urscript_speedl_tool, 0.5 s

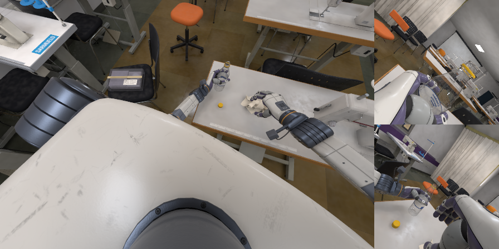R 306 490 279, -12 90 41, -25 -43 87, 50, tips 15 14 124, 21 79 126, 4 79 125, -12 80 122, -27 82 109. L 237 591 537, 99 0 11, 11 6 -99, 44, tips 16 -24 124, 21 -80 126, 4 -86 125, -12 -89 122, -27 -92 108. Base. Head 33 69. Camera 702, 0 93 36, 100 0 0

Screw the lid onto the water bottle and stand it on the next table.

speedl(in_tool([0.000, 0.000, 0.000, 0.00, 0.00, 0.00]), a=5) # right
rq_move(121) # right
set_thumb([0.000, 0.000, 0.000]) # right
set_index([0.000, 0.000, 0.000]) # right
set_middle([0.000, 0.000, 0.000]) # right
set_ring([0.000, 0.000, 0.000]) # right
set_little([0.000, 0.000, 0.000]) # right
speedl(in_tool([0.049, -0.003, -0.024, 0.03, 0.00, 0.00]), a=5) # left
rq_move(201) # left
set_thumb([0.000, -0.014, -0.007]) # left
set_index([0.001, 0.013, -0.003]) # left
set_middle([0.000, 0.016, -0.002]) # left
set_ring([0.000, 0.019, -0.001]) # left
set_little([0.000, 0.006, 0.002]) # left
set_base([0.000, 0.000, 0.000])
set_head([0.00, 0.00])
